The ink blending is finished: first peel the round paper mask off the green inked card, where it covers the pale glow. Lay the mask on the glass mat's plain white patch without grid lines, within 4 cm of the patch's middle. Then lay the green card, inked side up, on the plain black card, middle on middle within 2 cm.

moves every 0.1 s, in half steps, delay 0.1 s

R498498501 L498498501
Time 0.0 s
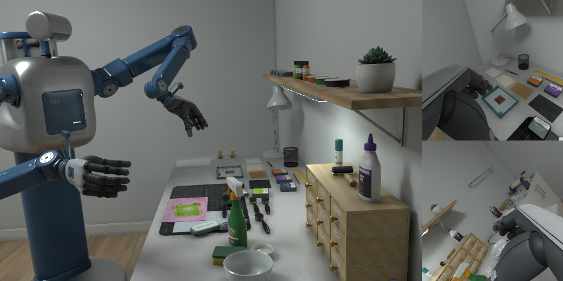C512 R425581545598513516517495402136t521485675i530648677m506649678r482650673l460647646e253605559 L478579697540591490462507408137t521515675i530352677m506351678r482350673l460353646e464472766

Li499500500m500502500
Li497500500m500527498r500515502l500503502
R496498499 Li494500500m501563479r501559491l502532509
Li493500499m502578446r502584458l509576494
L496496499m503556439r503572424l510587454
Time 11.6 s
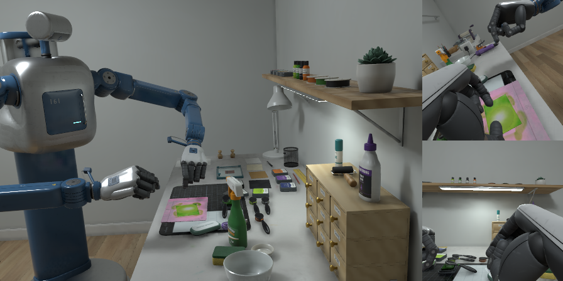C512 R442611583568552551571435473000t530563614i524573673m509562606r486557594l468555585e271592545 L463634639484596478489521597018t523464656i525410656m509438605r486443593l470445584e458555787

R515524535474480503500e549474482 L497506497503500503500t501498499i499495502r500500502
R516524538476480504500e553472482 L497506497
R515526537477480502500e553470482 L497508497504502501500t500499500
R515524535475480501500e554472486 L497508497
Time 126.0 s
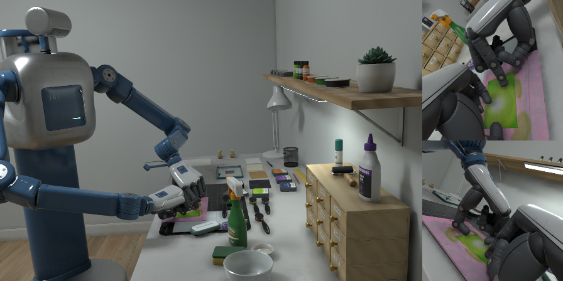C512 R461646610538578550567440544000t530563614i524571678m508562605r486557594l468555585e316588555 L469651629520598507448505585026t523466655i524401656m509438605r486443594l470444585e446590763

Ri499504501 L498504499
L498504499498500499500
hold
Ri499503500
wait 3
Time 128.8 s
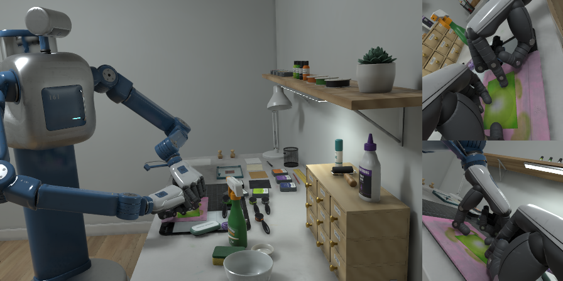C512 R461646610538578550567440544000t530563614i524571678m508562605r486557594l468555585e316588555 L469651629520598506449505586026t523467655i524401656m509438605r486443594l470444585e446590764

hold
Ri499503500
hold
Lt502495500
Re506500510 L499500498e498500493
L499494498e498494493
L499490498t502495500e498490493
Ri499504501 L499488498e498494493
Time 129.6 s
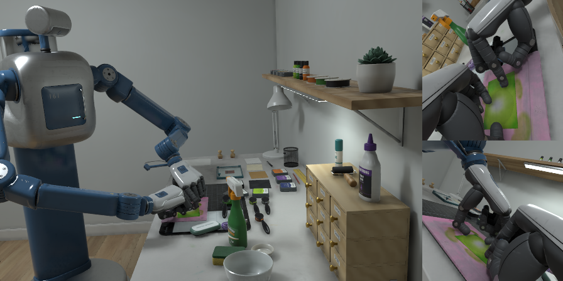C512 R461646610538578550567440544000t530563614i524571678m508562605r486557594l468555585e316588556 L469651629520598506449505586024t524464655i524401656m509438605r486443594l470444585e446589763

Lt499502500e500498494
hold
Ri500503500 L498498499t499503500
Lt499502500
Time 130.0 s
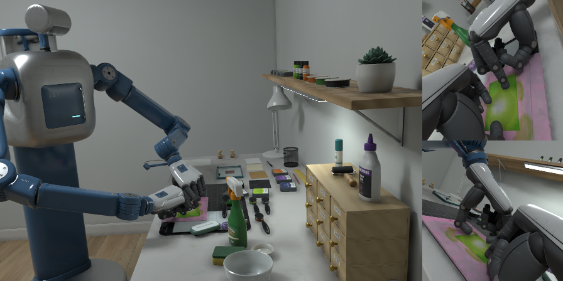C512 R461646610538578550567440543000t530563614i524571678m508562605r486557594l468555585e316587556 L469650629520598506448506585024t524465655i524401656m509438605r486443594l470444585e446588763

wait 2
Ri499504501 L498496501497500503500
L498496506495500505500
L499498510495500503500
Ri499503500 L497500510
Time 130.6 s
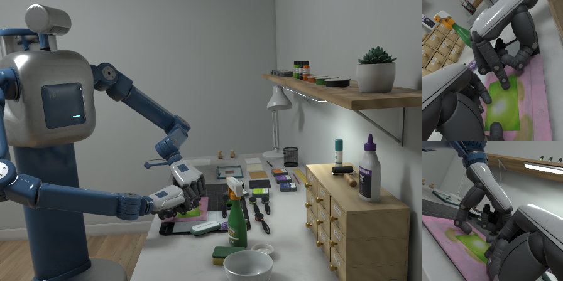C512 R461646610538578550567440543000t530563614i524571678m508562605r486557594l468555585e316587556 L469650629518598504448506585025t524466655i524401656m509438605r486443594l470444585e446588765

L496504507
L498504501
hold
hold
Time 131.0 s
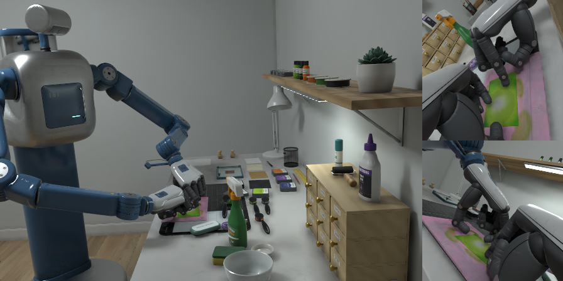C512 R461646610538578550567440543000t530563614i524571678m508562605r486557594l468555585e316587556 L469651630518598503448507585025t524466655i524401656m509438605r486443594l470444585e445587767

L498498499
hold
Ri499504501
L498500501
L498502501
Ri499503500 L498502499
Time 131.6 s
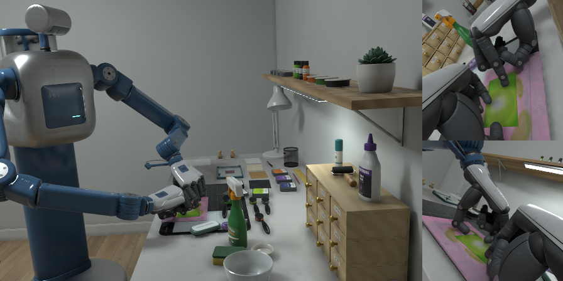C512 R461646610538578550567440543000t530563614i524571678m508562605r486557594l468555585e316587556 L469651630518598503448507585025t524466655i524401656m509438605r486443594l470444585e445587766

L498500499
hold
hold
L498502499
hold
Ri499504501
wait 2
Ri499503500 Lt501500501
L499502498
hold
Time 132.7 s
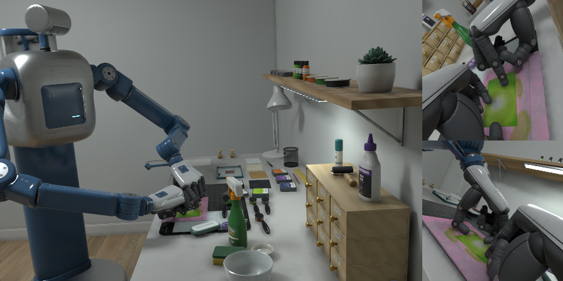C512 R461646610538578550567440543000t530563614i524571678m508562605r486557594l468555585e316587556 L469652630518598503448507585025t523466654i524401656m509438605r486443594l470444585e445588766

L499502498
Lt501501501
Ri499504501
hold
hold
Ri499503500
L498502499
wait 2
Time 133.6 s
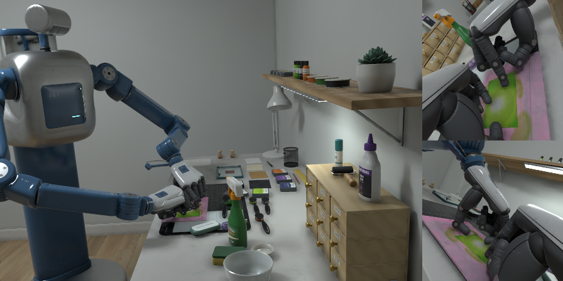C512 R461646610538578550567440543000t530563614i524571678m508562605r486557594l468555585e316587556 L469652630518598503448507585025t523465654i524401656m509438605r486443594l470444585e445588766

hold
L497500497
Ri499504501 Lt501501502
hold
L498502499
Ri499503500
Lt501500501
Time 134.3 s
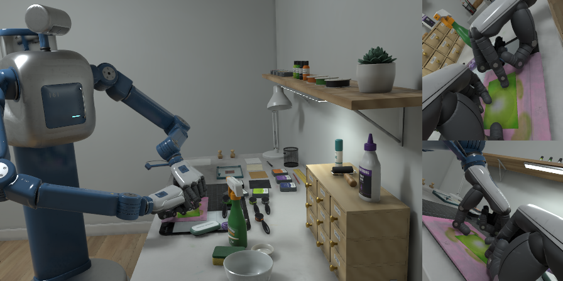C512 R461646610538578550567440544000t530563614i524571678m508562605r486557594l468555585e316587556 L469651629518598503448507585026t523467655i524401656m509438605r486443594l470444585e445588765

hold
hold
Ri499504501 Lt501499500
L496502499
hold
Ri499503500
hold
Lt502498500
hold
hold
hold
Ri499504501 L499502498
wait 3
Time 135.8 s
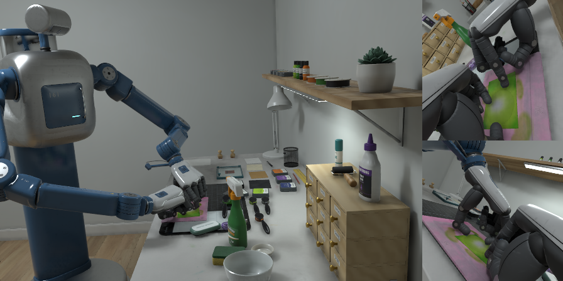C512 R461646610538578550567440544000t530563614i524571678m508562605r486557594l468555585e316587556 L469651629518598503448507585026t523467655i524401656m509438605r486443594l470444585e445588765

Lt502497501
Ri499503500 L497500497
hold
L496500499t502496500
L498500499
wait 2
Ri499504501 Lt502496499
hold
L497498497
Ri499503500e506498508 Le500498494
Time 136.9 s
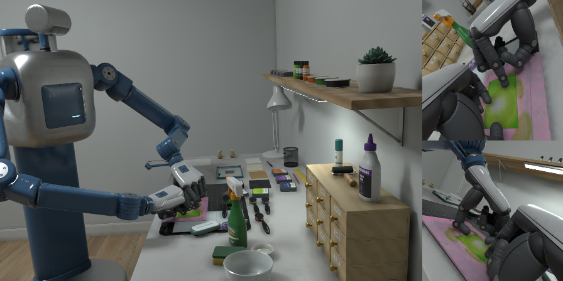C512 R461646610538578550567440543000t530563614i524571678m508562605r486557594l468555585e316587556 L469651629518598503448507585026t524466655i524401656m509438605r486443594l470444585e445588765

hold
Lt502496499
hold
Ri499504501
Lt502496498
hold
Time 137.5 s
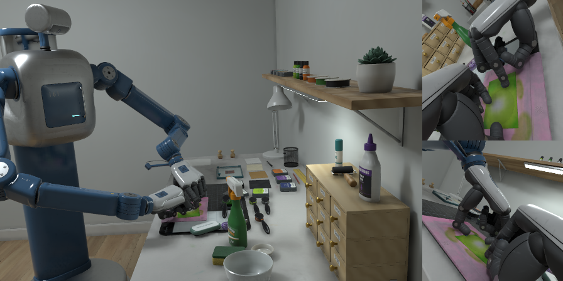C512 R461646610538578550567440544000t530563614i524571678m508562605r486557594l468555585e316587556 L469651629518598503448507585026t524466655i524401656m509438605r486443594l470444585e445587765

hold
hold
Lt501495499
hold
hold
Ri500503500
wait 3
Ri499504501
hold
L499496498
Ri499503500
hold
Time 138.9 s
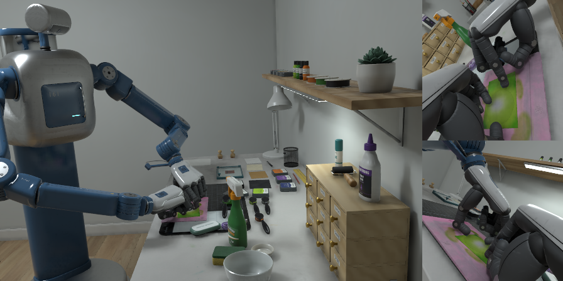C512 R461646610538578550567440544000t530563614i524571678m508562605r486557594l468555585e316587556 L469651629518598503448507585025t523466655i524401656m509438605r486443594l470444585e445587765

Lt500500501
Lt499503501
Ri499504501 Lt499504501
hold
